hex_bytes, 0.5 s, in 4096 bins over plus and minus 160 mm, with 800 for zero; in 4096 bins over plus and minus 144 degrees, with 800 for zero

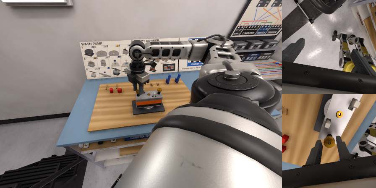R -16 344 374, 0 100 0, 67 0 -74, 33. L -423 117 -207, 0 100 0, 63 0 77, 110. Base. Head -51 45. Camera 504, 0 70 71, 100 0 0

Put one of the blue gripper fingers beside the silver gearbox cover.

B437CA7317FE80485CA4E800800800800800800000800800800800800
